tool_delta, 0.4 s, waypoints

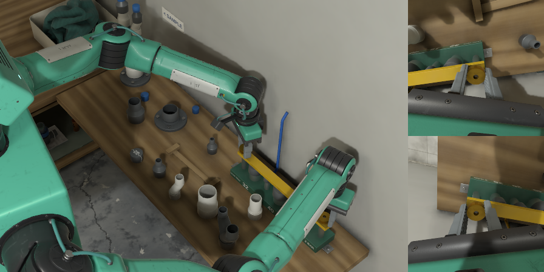R 288 1326 964, 0 100 0, -87 0 49, 29. L 99 1326 1202, 0 100 0, -32 0 95, 29. Base. Camera 2190, -1 73 69, 100 1 0

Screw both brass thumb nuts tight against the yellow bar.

R497499500500500477519 L499500500500500476519 B500500500
